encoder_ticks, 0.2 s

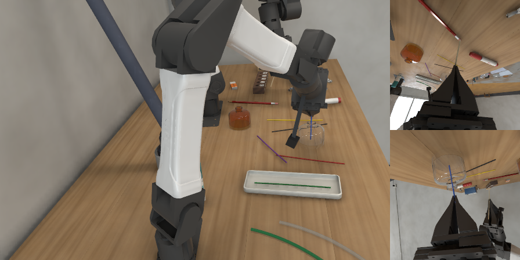R joints 48 14 112 3 70 -16, 348 85 884, 25 77 -59, -95 30 -1, 2. L joints -19 -13 117 76 65 -89, 271 340 915, 14 -39 -91, 94 34 0, 2. Camera 213 -719 1276, -18 87 -46, 98 14 -13
2590,2210,3318,2079,2848,1872,2,1831,1899,3376,2914,2791,1036,2

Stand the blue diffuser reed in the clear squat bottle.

2590,2212,3318,2079,2848,1872,24,1831,1899,3376,2914,2791,1036,0
